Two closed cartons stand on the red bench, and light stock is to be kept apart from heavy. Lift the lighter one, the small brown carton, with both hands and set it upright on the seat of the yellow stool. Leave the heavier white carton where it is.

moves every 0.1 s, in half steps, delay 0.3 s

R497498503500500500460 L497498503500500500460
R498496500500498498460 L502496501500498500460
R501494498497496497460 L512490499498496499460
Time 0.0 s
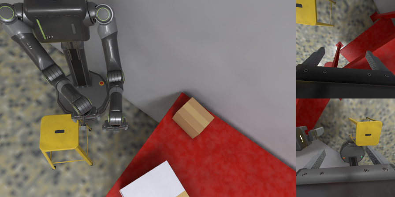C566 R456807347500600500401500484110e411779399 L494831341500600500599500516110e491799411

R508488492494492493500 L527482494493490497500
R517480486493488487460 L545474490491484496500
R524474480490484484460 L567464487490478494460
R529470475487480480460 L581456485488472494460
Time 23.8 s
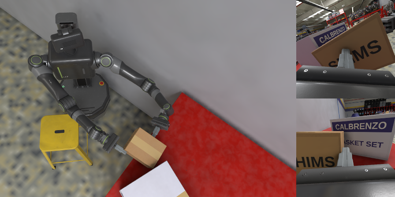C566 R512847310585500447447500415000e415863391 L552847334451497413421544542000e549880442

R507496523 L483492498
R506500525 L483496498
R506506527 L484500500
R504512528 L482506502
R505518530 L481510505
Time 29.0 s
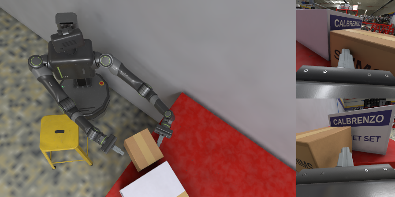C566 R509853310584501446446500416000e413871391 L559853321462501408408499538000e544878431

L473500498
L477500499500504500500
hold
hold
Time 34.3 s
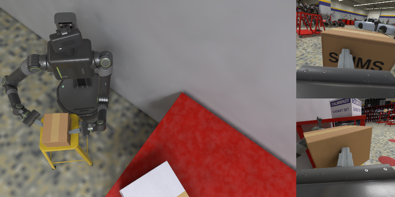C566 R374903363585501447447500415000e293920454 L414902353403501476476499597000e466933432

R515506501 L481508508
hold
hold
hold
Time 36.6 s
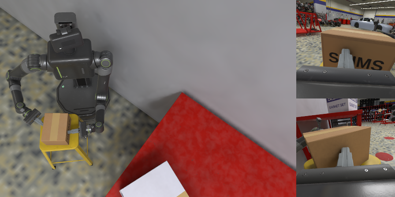C566 R369916367583500444444501417000e296923465 L411915356402501480480499598000e463936437

R461486509500484508540 L550480503493500496540
R468478512499478513540 L545472500488500494540
R477472516498472517540 L537466500486498491540
R485468516499470521540 L531464499486498491540
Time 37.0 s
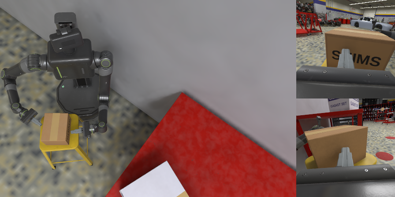C566 R363915368585503447447500415000e288915464 L418914356402502480480501598000e470936436

R487468515501472522540 L526462498486498491540
R490470517501472522540 L522462499483498490540
R490470519502472524540 L520464499483498490540
R488470517502476526538 L518464498483498490532
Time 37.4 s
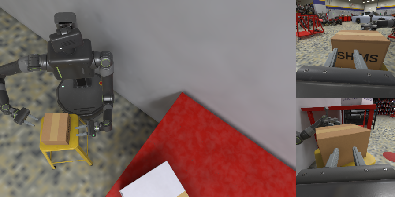C566 R357910370593514465466494406044e277898456 L426907356402506479479511597049e478934434

R488470517502476526500 L516464498483496490500
R488470519502478526500 L516464498483496490500
R486472518502480528500 L516464498485496489500
R486474518502482526500 L514468499488496491500
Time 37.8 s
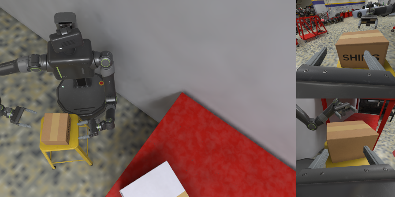C566 R354903373593532484487491401101e272883448 L431899355404511476479525595107e484931430

R487478513501486520500 L511474502488498493500
R492484510501492514500 L508482500491498496500
R496488507502496508500 L506488501495498497500
R497492507501498504500
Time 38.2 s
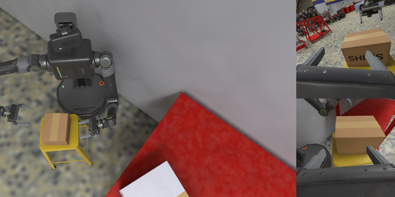C566 R351897377586551500504492400110e271871442 L434892354406516471479538590110e488928427

hold
hold
hold
hold
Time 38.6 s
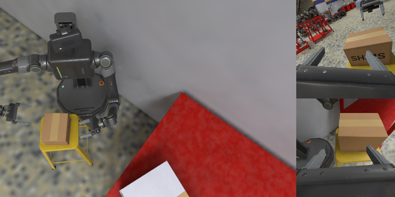C566 R350895378582557504509493401110e270867441 L435889354406517470479542588110e489927426

hold
R501498506 L504500501
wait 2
R501496504 L503498503
hold
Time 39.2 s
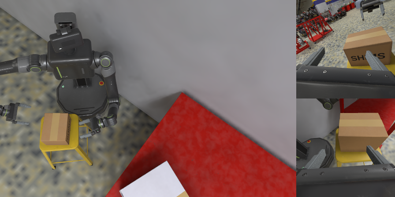C566 R350895378582557504509493401110e270867441 L435890354406517470479542588110e490927426

hold
hold
hold
hold
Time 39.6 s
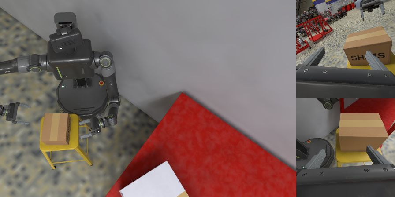C566 R350895378582557504509493401110e270866441 L436890354406517470479542588110e490927426

hold
hold
hold
hold
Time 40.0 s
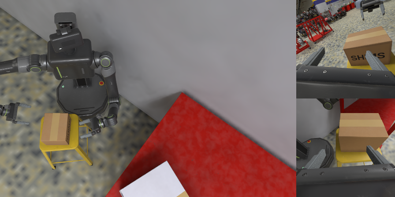C566 R350895378582557504509493401110e270866441 L436890354406517470479542588110e490927426

hold
hold
hold
hold
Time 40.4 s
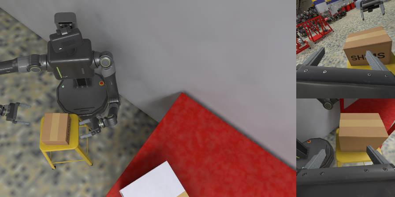C566 R350895378582557504509493401110e270866441 L436890354406517470479542588110e490927426

done
